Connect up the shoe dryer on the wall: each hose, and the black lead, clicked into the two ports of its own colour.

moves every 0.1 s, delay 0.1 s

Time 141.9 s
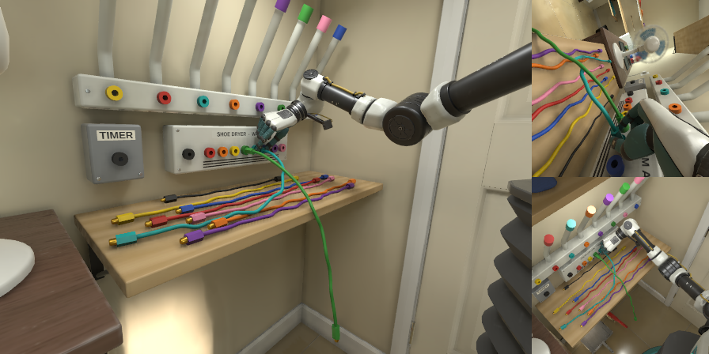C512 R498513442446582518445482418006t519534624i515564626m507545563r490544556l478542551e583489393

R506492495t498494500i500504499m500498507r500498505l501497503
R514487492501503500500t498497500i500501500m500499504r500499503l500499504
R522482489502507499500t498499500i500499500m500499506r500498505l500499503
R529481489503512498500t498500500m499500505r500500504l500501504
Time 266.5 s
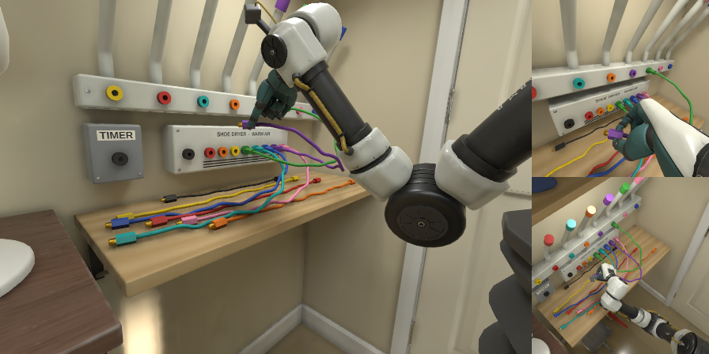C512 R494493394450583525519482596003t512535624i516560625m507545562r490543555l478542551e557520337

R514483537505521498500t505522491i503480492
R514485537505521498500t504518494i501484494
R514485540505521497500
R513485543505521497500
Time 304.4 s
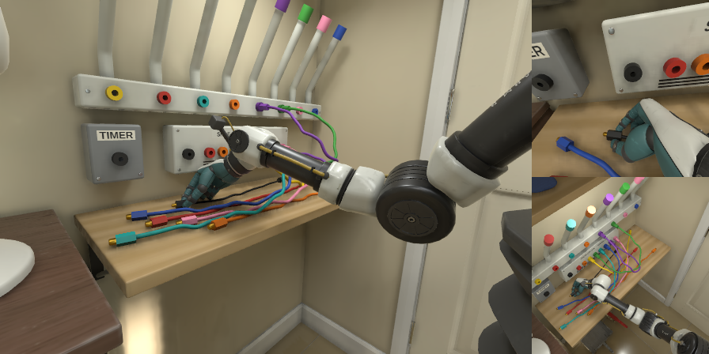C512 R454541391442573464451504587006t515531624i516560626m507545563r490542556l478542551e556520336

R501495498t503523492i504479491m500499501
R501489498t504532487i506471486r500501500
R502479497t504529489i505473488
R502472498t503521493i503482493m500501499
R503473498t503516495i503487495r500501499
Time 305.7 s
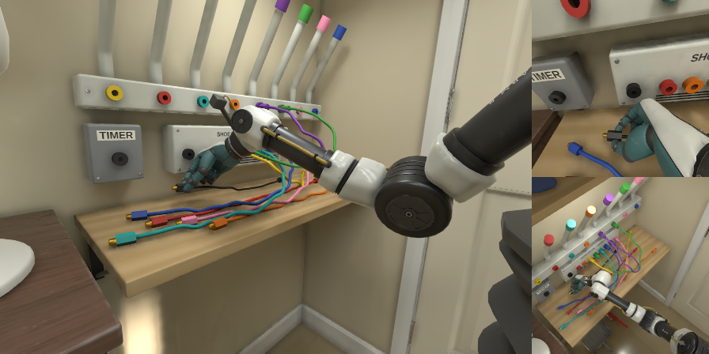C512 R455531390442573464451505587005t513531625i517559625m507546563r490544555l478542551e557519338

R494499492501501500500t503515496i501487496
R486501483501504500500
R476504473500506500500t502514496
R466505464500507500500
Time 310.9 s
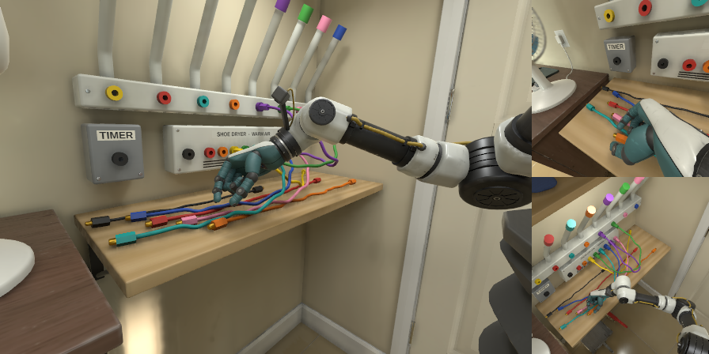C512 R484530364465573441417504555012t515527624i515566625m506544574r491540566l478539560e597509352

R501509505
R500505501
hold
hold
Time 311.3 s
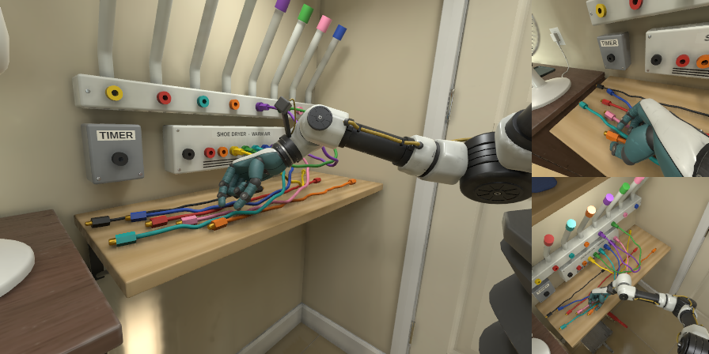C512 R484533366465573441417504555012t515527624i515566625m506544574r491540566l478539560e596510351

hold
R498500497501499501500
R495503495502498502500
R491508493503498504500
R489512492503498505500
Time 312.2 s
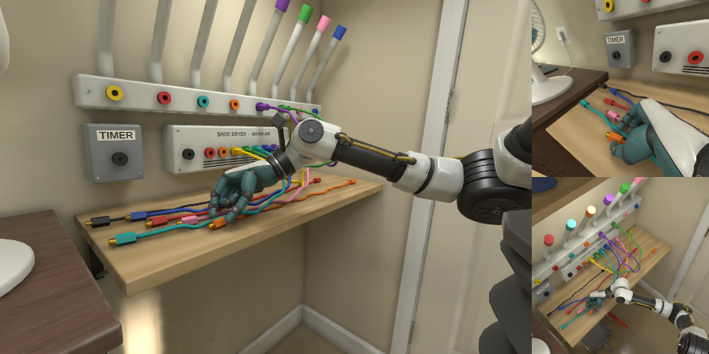C512 R481539363463573443415497552012t515527624i515566625m506544574r491540566l478539560e593517345

R514499489
R514498489
R509498491
Ri500499500
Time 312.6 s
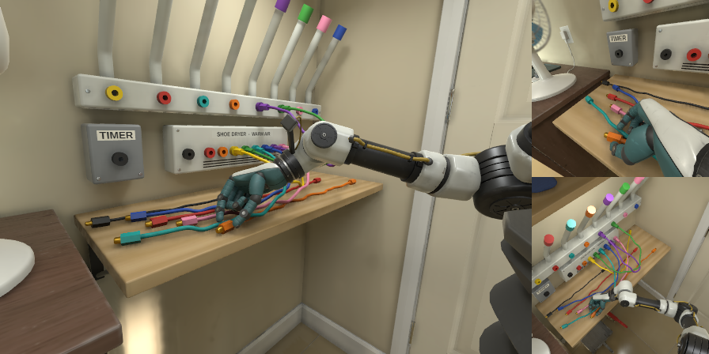C512 R485539360463573443415497552012t515527624i515566625m506544574r491540566l478539560e599514346

R501499498
hold
hold
hold
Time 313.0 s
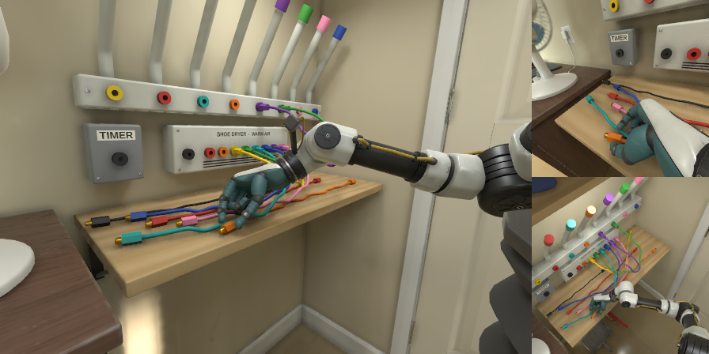C512 R485539360463573443415497552012t515527624i515566626m506544574r491540566l478539560e600514346

hold
R502499498
R503500497
R503503497
R502504497i500498499
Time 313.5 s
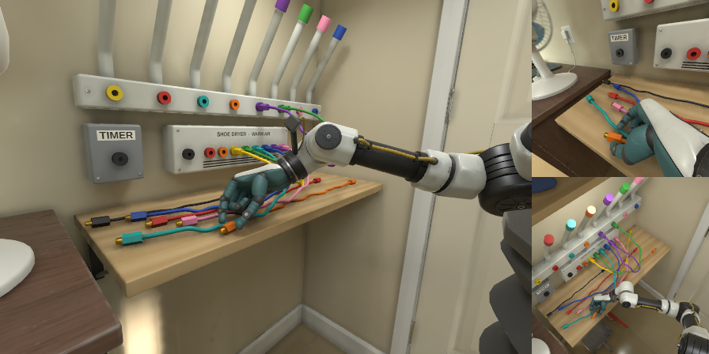C512 R486539359462573443415497552012t515527624i515566626m506544574r491540566l478539560e601514346

R502504498
hold
Ri499498500
hold
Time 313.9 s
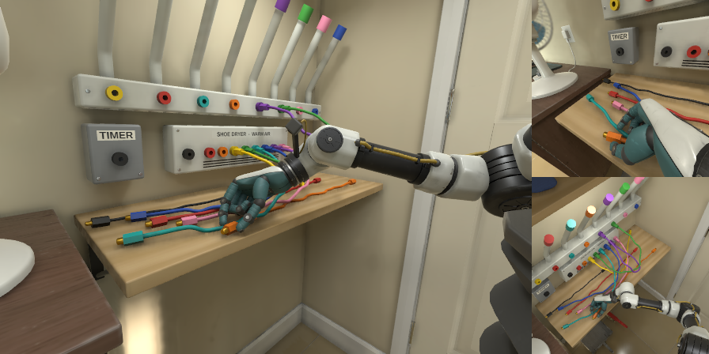C512 R486540359462573443415496552013t515527624i515566625m506544574r491540566l478539560e601514345

hold
hold
Ri500497499
hold
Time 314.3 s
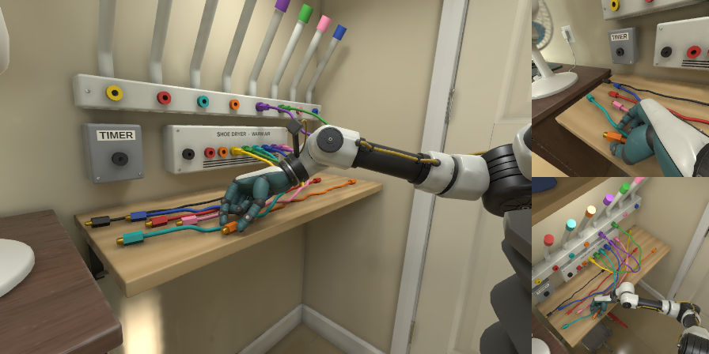C512 R486540359462573443415496552013t515527624i515566626m506544574r491540566l478539560e601514345

hold
hold
hold
R500499498505500496500
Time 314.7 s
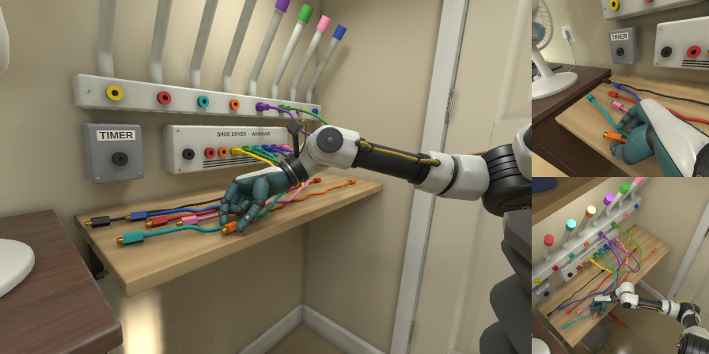C512 R486540359462573443415496552013t515527624i515566625m506544574r491540566l478539560e601514345

R500498497510500493500
R501497495512500492500
R502498495512500492500i499497500
R502500496
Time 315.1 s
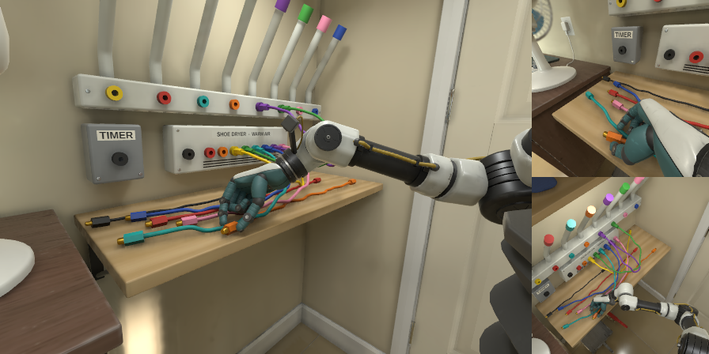C512 R486540359467581451415497552012t515527624i515566625m506544574r491540566l478539560e597518342

R502502497504500497500
hold
Ri500496499
hold
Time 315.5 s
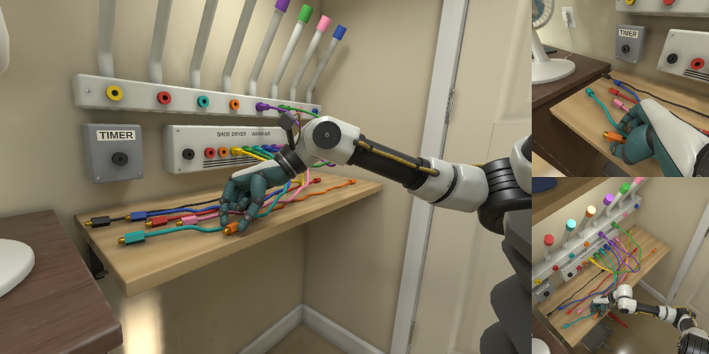C512 R487540358470585456414496552013t515527624i515567626m506544574r491540566l478539560e596519341

hold
R501502499t500489500i499508499
R500501500t500487500i499513499
R499501501i499515500
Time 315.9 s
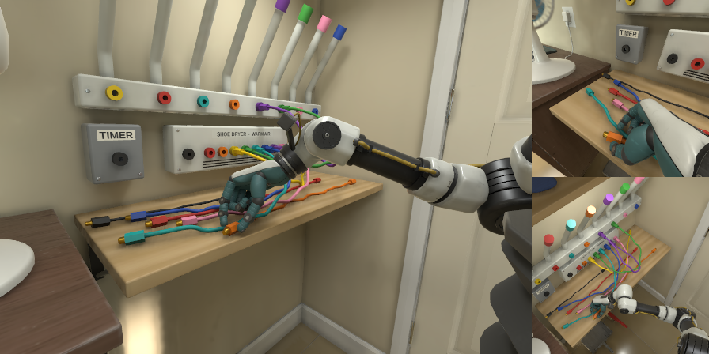C512 R487540358470585456414497552022t515519625i515570624m506544574r491540566l478539560e596519341

R498500502i500514500
R497500502i500512500
R496500502
Ri499507500
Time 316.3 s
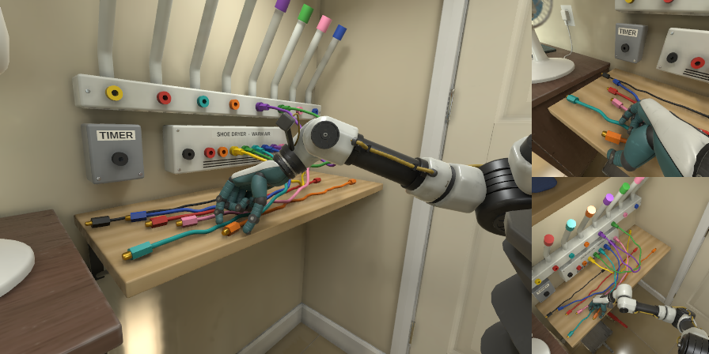C512 R486540359470585456414497552033t515515624i515581624m506544574r491540566l478539560e595520341

R497499501i499505501
R497499501i499503501
R497499502i499502501
R498500501i499501500
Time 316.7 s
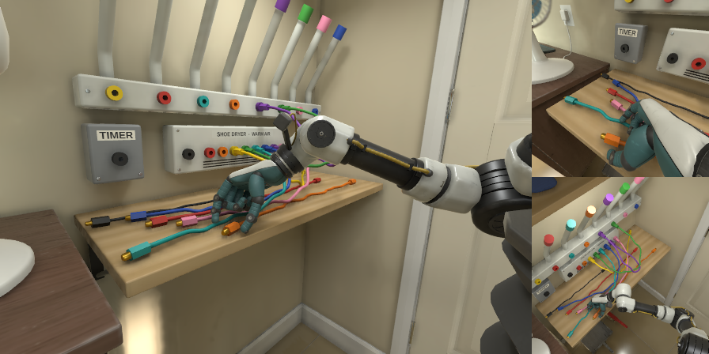C512 R485540360470585456414497552033t515514624i515582625m506544574r491540566l478539560e593520341

Ri499502500
R500497500i499502500
R500494499
R501491498i499502500
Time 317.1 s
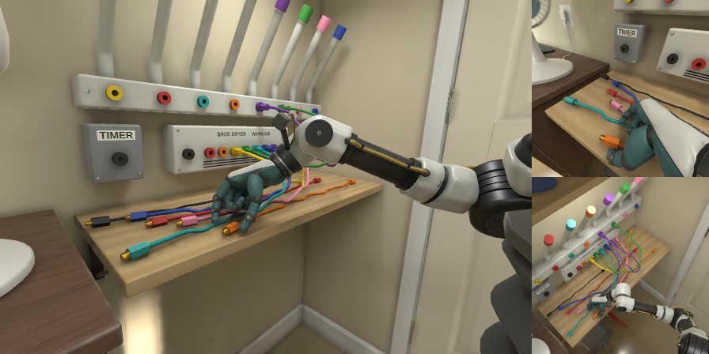C512 R485540360471585456414497552033t515514624i515581625m506544574r491540566l478539560e593520341

R502490497i499501500
R502492497i500499500
Ri501497500
hold
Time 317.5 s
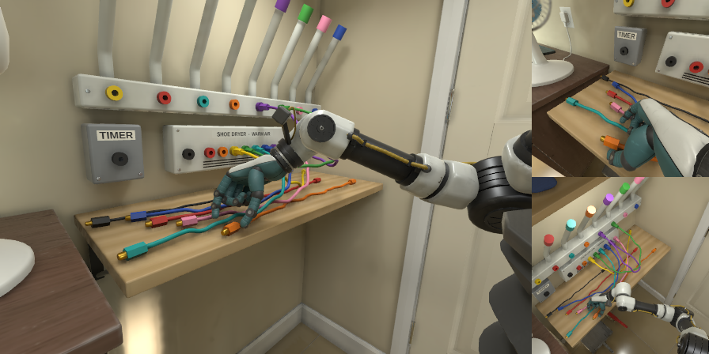C512 R485537360471585456414497552033t515514624i514581625m506544574r491540566l478539560e594519342

hold
hold
hold
hold
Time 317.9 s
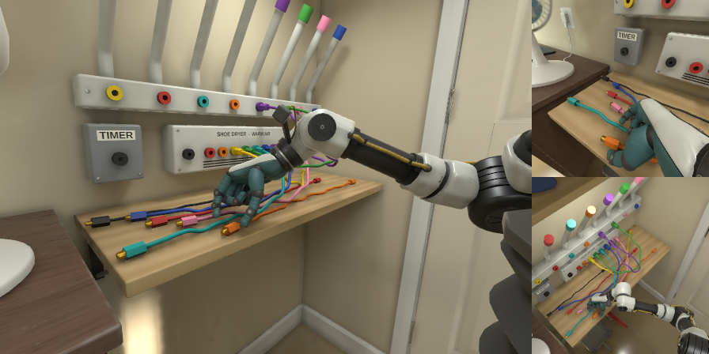C512 R485537360471585456414497552032t515514624i515580625m506544574r491540566l478539560e594519342

hold
hold
Ri500499500
R501499499499500500500t501512500i500488500
R501499499498499500500
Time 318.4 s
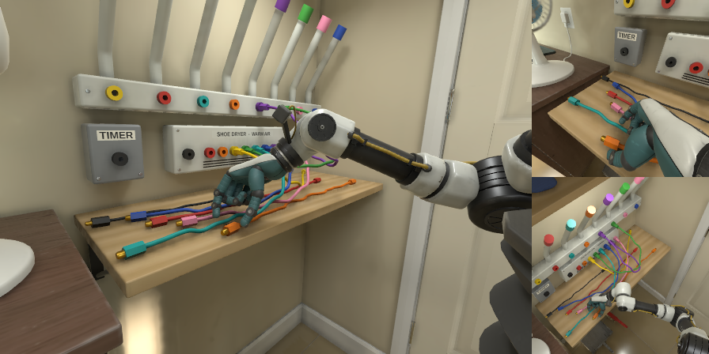C512 R485537360471585456414497552032t515514624i515579625m506544574r491540566l478539560e594519342

R502499499496498501500t500511500i500489500
R502498499495498501500t500505499i500494499l500500499
R502499498494498501500t500502500i500497500
R502499498494497501500t501506498i501493498
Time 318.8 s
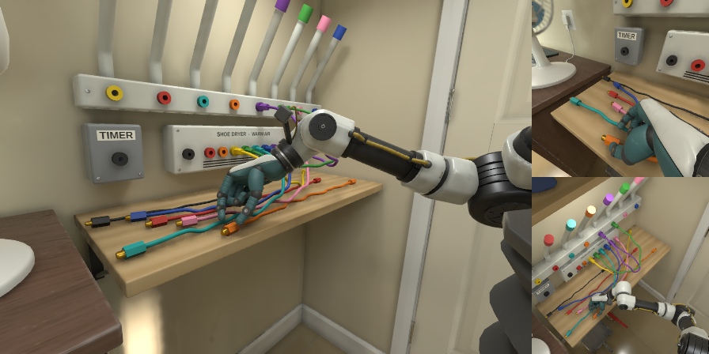C512 R486537360471582450413500550012t515527624i515566625m506544574r491540566l478539560e596516345

R501500498494497501500t501514496i502484495m500500497r500500497l501501498
R502499498494497501500t500502499i500497499m499500500r499500500l501500500
R501499498494497501500t500507499i501494499m500500498r500501498l500500499
R502500498495497501500t499492503i498511503m500500502r500500502l500500501
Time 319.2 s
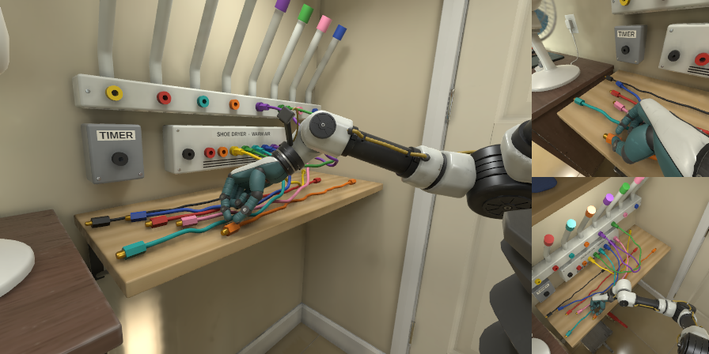C512 R486538359472577442411502546001t516534622i516557623m506544573r490540565l479539559e597514347

R502502498495498501500l500500501
R502505498496498500500
R501508498497499500500
R500509498
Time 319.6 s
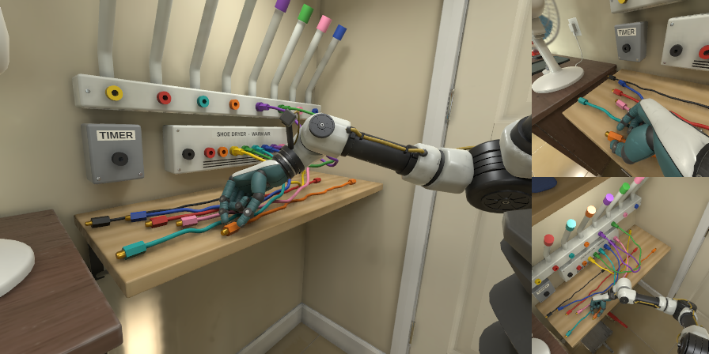C512 R487539358473573438410504544011t515528625i515565625m506544574r490540566l479539560e597513348

R500506499
hold
hold
Rr500501500
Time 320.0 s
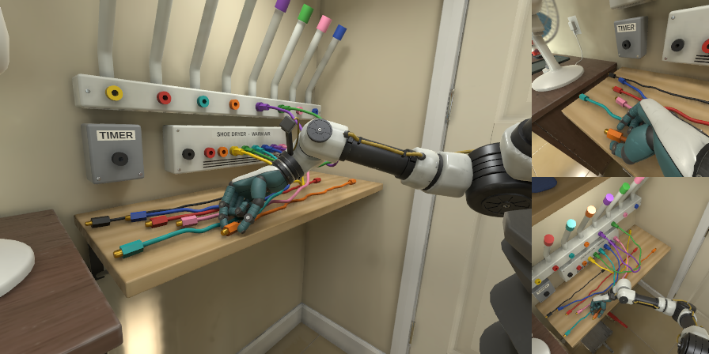C512 R487541359473573438410504544011t515528625i515565625m506544574r490540566l479539560e596514347

hold
hold
hold
hold
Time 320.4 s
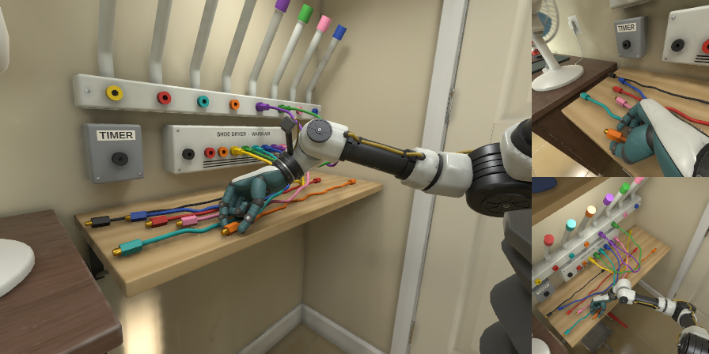C512 R487541359473573438410504544012t515528625i515565625m506544574r490541566l479539560e596514347

hold
Rr499500499
hold
R500499498503500498500
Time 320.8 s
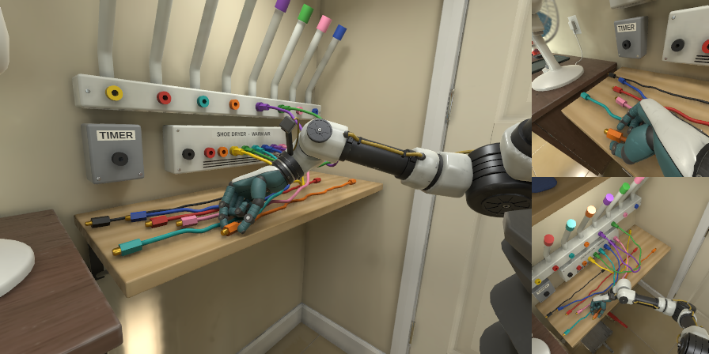C512 R487541359473573438410504544012t515528625i515565625m506544574r490541566l479539559e596514347

R500498498507500497500
R500498497506500497500
R500499498503500498500
Rr501500500
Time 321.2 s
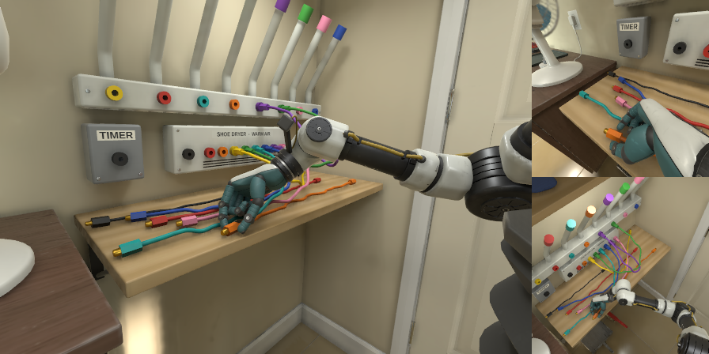C512 R487541359475578443410504544012t515528625i515566625m506544574r489540566l478539560e595516346

hold
Ri500501501r501499501
hold
hold
Rt500506500i500495500
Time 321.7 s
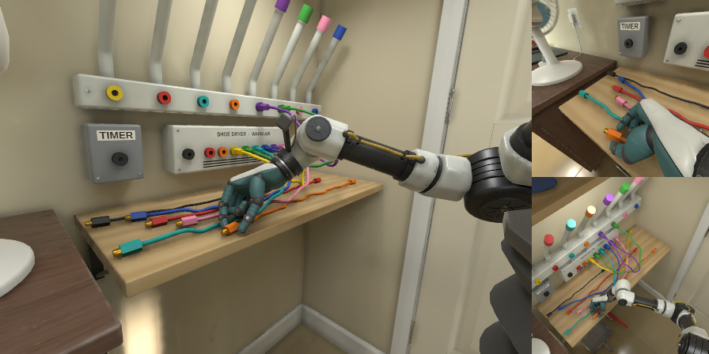C512 R487541359475578443410504544011t515528625i515565626m506544574r490540567l479539560e595516346

Ri500494500r500501500
Rt500506500i500494500
Rt500504499i500495499
R501501498t501510497i502489497m500500498r500500498l500500499
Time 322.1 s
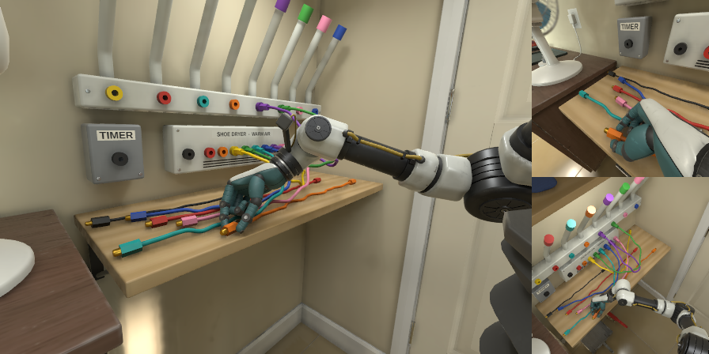C512 R487541359475578443410504544007t515531625i515563626m506544574r491540567l479539560e595516346

Rt501515495i502484495m500500497r500500497l501500497
Rt501516495i503483494m500500497
Rm500500497r500500497l501501497
Ri503484495m500500497r500500497
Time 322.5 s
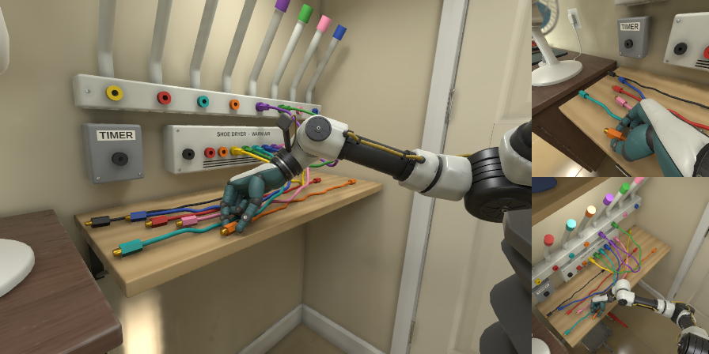C512 R487541359475578443410504544005t515532625i516561626m506544571r491540564l479539557e595516345

Rm500500497l500500498
R501500498m500500497r499500497l500500498
R503500498
R504500497m500500497r500500497l500501498
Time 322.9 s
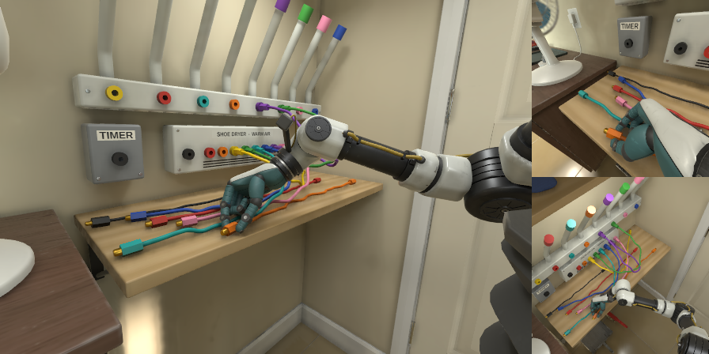C512 R487541358476578443410504544005t515532625i516561626m506544568r490540560l479540554e595516346

R505500496
R505500497m500500497r500501498l500501498
R505500497
R504500498
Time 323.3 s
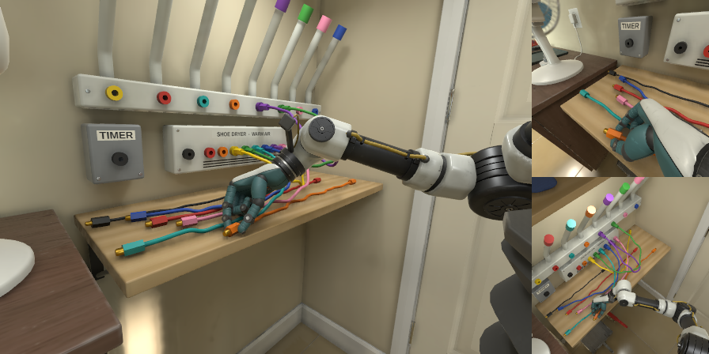C512 R488541358476578443410504544005t515532625i516561626m507544564r490541558l478541552e597514346

R503500498m500501498r500501498l500501499
hold
hold
Rr500502499
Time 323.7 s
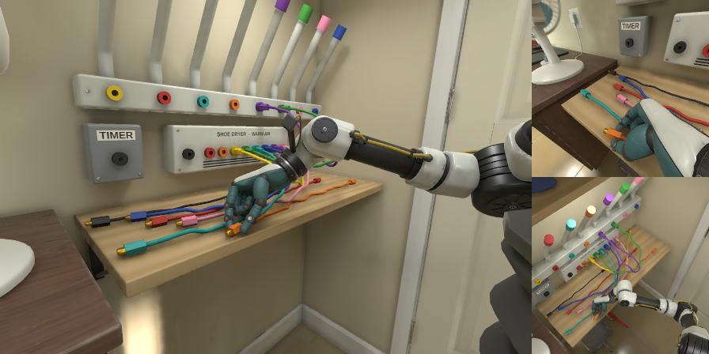C512 R489541357476578443410504544005t515533625i516561626m507545562r490542556l478542551e598514346

hold
R501499498t501519494i502481493m500500501r500501500
R501495499t502528489i504472488
R500490499t504532486i506468484
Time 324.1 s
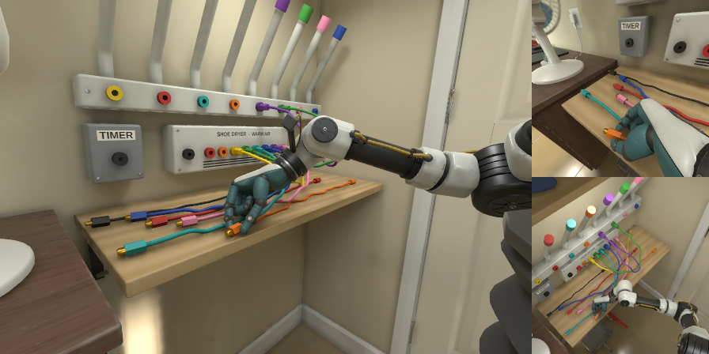C512 R489541357476578443410504544005t515533625i516561626m507545563r490543556l478542551e598514347

R499480499t504532486
R499474499t503525490i504475489
R499474499t502517494i503484494m500500499r499500499
R499480499t502511497i501490497m499500500r499500500
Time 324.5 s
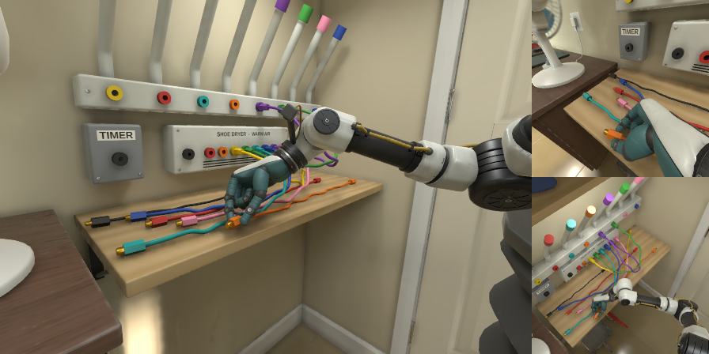C512 R489534358476578443410504544004t514533625i517560626m507545563r490543556l478542551e599510350

R499488499t502509498i499491498m500499502r500499502l501499501
Rm500499504r500499503l501499502
Ri501490497r500499503l501499503
Rt501509497m500500503
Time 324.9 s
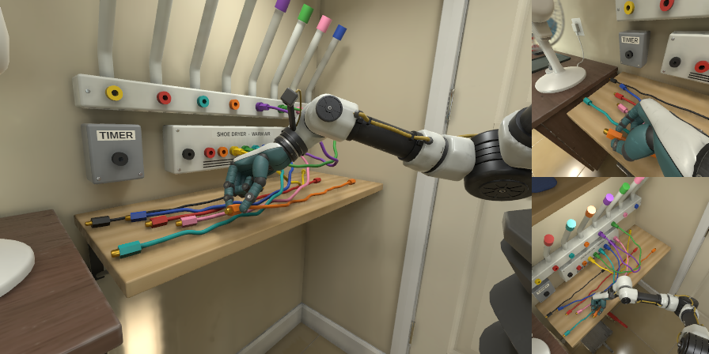C512 R488531358476578443410504544005t515533625i515560626m506544565r490542558l479541553e598509352

hold
hold
R500503499t500510497r500500501
R499509499
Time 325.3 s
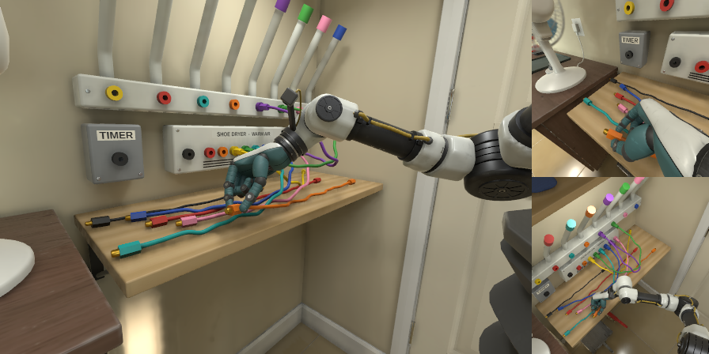C512 R488531358476578443410504544005t514532625i516560626m506544567r490542559l479541554e598509352

R497517500m500500499r500500499
R496521501t500510498l500500499
R496520501m500500498
R498514500r500500499l500500499
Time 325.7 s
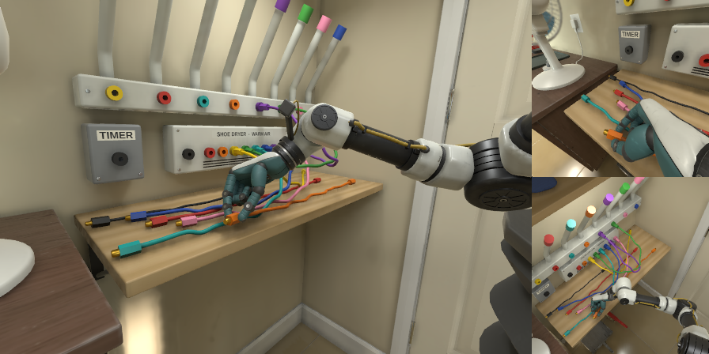C512 R487538358476578442410504544005t514532625i516560626m507544567r490542559l478541554e595514347

R499507499t500510497i502492497
Rt500509497
Rt502511497i501491497
Rt502512497i501490497m500500499r500501499l500501499
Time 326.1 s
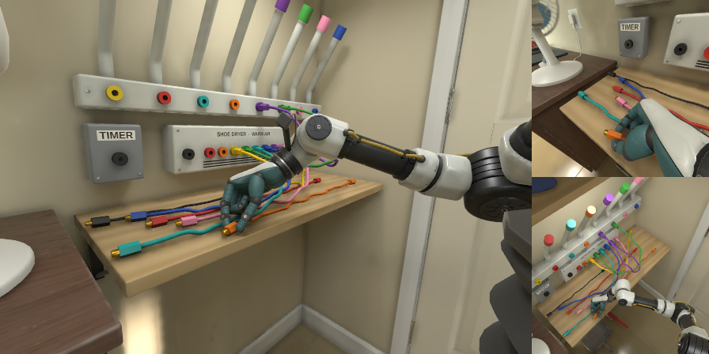C512 R487540358476578443410504544005t514532625i516560626m507544566r490542558l478541553e595516346

Rt502511498i501491498
Rt501509498i501492498m500500501r500500501l501500500
R500500499501500498500t500504499i500498499m500500504l500500501
R500500499502499495500t500498499i499504499m500500505r500498506l501498505
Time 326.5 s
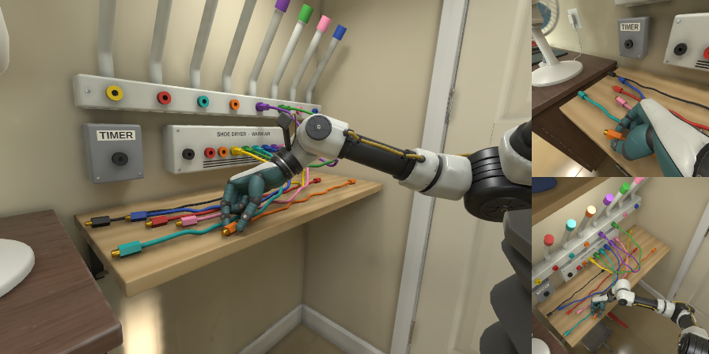C512 R487540358476578443410505544005t515532625i516560626m507544566r490542559l478541553e594516346

R499501498503499492500t500496499i499506499m500498505r500500504l500499503
R499500498503499493500t500496499m500498504r500500504l500499502
R499499498502500496500t500496500i500504500m500499503r500500502l500500502
R500499499t500498500r500500502
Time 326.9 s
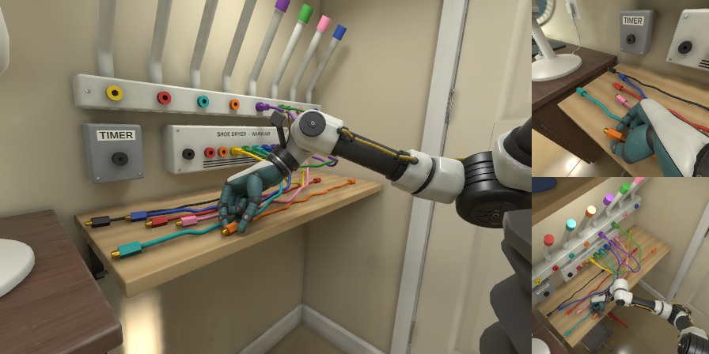C512 R487541358483582445410510543010t515528624i516563624m507542572r490541564l478540557e590518344

R500499499500500499500t500500501i499505501m500501501r500500502
Rt500501500m499501501r500499501l500500501
Ri499505502m499501501r500499501l500500501
hold
